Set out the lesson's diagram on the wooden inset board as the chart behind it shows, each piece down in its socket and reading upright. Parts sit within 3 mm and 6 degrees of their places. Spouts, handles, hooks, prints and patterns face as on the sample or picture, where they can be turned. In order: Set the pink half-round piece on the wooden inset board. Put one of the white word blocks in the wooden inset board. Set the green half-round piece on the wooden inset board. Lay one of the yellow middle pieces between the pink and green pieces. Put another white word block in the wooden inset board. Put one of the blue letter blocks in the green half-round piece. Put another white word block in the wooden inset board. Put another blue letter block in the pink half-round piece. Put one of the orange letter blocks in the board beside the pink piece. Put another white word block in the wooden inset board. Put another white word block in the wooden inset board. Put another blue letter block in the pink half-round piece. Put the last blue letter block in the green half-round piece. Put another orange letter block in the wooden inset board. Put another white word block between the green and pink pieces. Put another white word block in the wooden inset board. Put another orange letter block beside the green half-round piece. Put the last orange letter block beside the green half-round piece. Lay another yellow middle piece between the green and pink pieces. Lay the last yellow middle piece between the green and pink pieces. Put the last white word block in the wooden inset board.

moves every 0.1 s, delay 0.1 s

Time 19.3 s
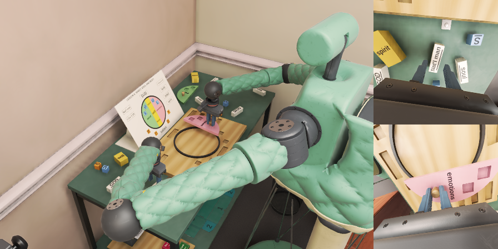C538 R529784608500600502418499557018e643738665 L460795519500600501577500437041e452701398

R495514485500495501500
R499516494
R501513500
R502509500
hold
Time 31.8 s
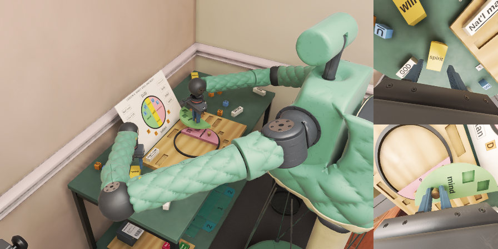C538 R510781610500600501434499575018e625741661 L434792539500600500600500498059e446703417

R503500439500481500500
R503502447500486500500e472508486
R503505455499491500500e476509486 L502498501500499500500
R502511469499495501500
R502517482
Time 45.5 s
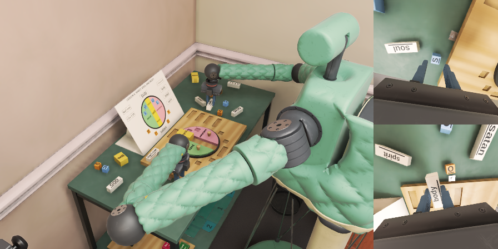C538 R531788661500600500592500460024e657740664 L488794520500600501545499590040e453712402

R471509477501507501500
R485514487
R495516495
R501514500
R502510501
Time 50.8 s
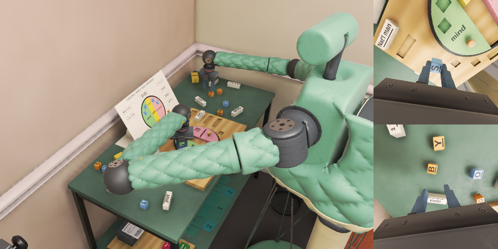C538 R534790710500600499584499445040e654733668 L491784563500600499599500489024e443709446

R516497558501502500500 L503502540501530500500e501497545
R516497557 L502505533501522500500
R515497555501501500500 L502509527501513500500
R513500546501501500500e473492502 L501514515501506500500
R510502538e472493501 L500516505
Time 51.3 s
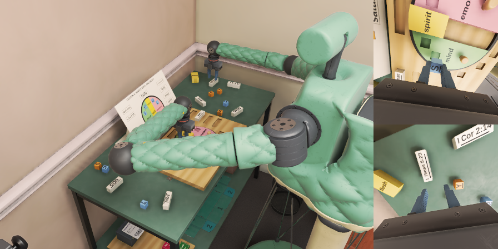C538 R542790741500600499582499443040e649729669 L493788583500600500586500449024e444708467

R507506526501501500500 L500514499
R504508515 L501509498
R502508506 L501504498
R501506501
R500504499
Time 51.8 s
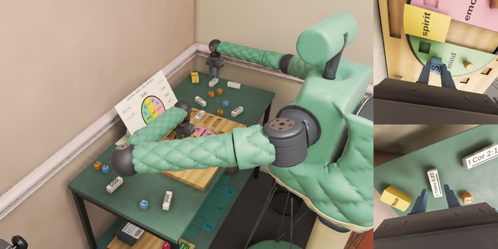C538 R545794752500600500581500442040e643727670 L493793583500600500586500449024e445712468

L500498499
hold
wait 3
R500497498 L500499498
R500497497 L499499497
R500497497
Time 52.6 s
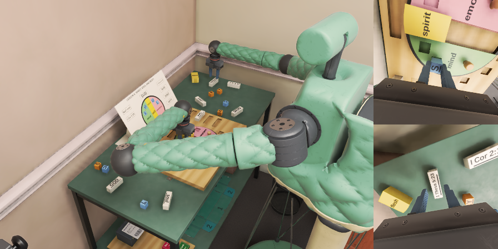C538 R545795752500600500581500442040e643728670 L493793583500600500586500449024e445711468

hold
hold
hold
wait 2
R500501499 L501500499
R500506499 L501502499
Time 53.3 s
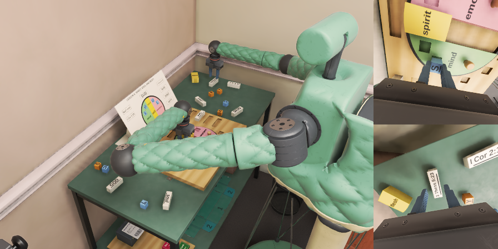C538 R545795751500600500581500442040e643728670 L492793583500600500586500449024e445711468

R501512499 L501504499
R501515500500501500500 L500505499
R501515499 L501504499
R500512498 L501503499
R500507498 L500503499
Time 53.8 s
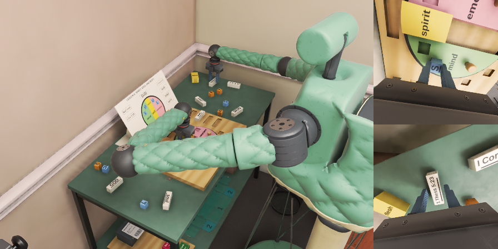C538 R545803752501600500581499441040e641730668 L493796583500600500586500449024e445713468

R500503499 L499502498
L499501498
hold
hold
R501498498500500500460 L500500499500500500510
L500500499500500500508
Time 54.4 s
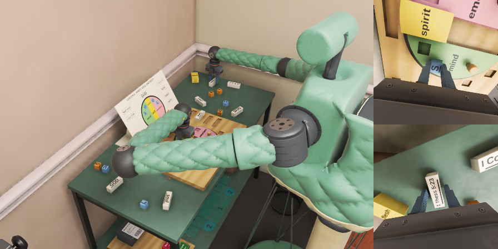C538 R545805752500600500581500441040e640731668 L492797583500600500586500449024e445713468

hold
R500497499
hold
hold
hold
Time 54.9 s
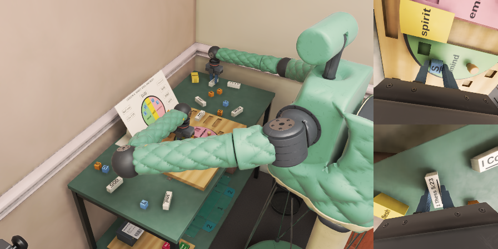C538 R545805752500600500581499441024e640731668 L492797583500600500586500449032e445714468

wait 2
R501491498 L500491499
R500483497 L500483498
R497473491 L498479492
R493467481e499492503 L494480484
R488467467500499500500e503494502 L487484471
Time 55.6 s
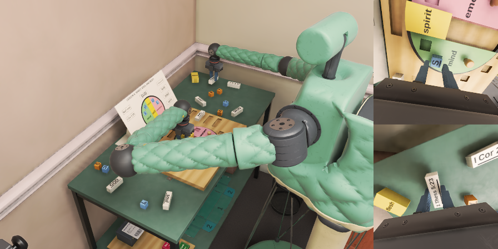C538 R544798750500600500581500441024e642730669 L492791581500600500586500449032e444711467

R483473454500498500500e502500500 L480490458500499500508
R478482445500498500500e497507497 L476495448
R476489442500498500500e494509496 L473498441500499500500
R476495440 L471499439500499500500
R476498440499498500500 L472500440499498500500e505489440
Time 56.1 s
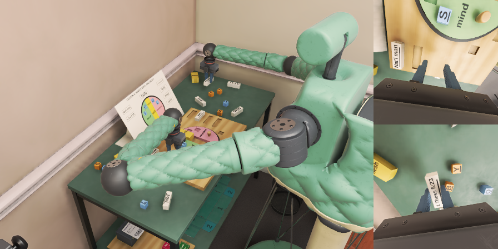C538 R533788724500600501583500444024e649729669 L479788556500600501587500450040e442705441

R476500440 L472499439e508486441
R476500440499498500500 L472499438499499500500
R476499439 L470499438500499500500
R476498439500498500500e478513492 L471499439500498500500
R476499440500498500500e476512492 L472499439
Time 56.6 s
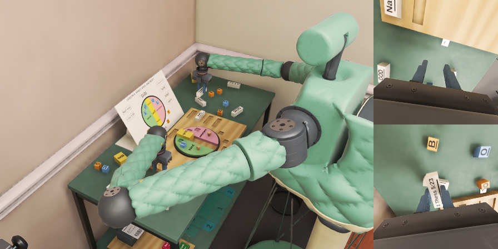C538 R520788693500600500584500446024e645736666 L464788525500600500588500452040e448698407

R476499441500498500500e474513491 L473500441
R478501444e473514490 L476503448500499500500
R479502446499498500500e473514489 L480506456
R484506457 L487510470
R489511471 L492512483
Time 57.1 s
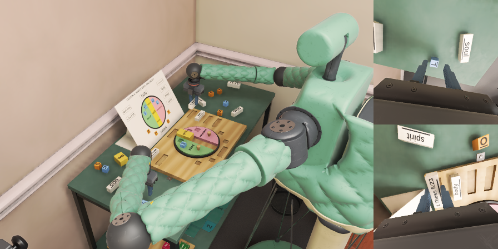C538 R508789663500600500586500449024e635742662 L450790497500600501589500454040e460692380

R495516484 L497511492
R499516495 L500508497
R501513500 L502504500
R502508500
R502504500
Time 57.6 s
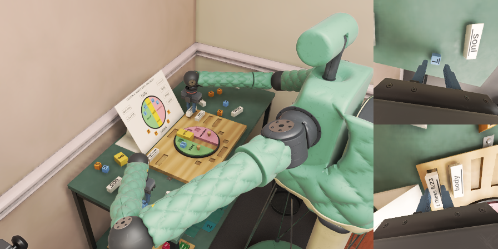C538 R505797657501600500586499449024e632747659 L448795494500600500589500454040e461693377

hold
hold
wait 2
R502499501
R502499502 L502498502
hold
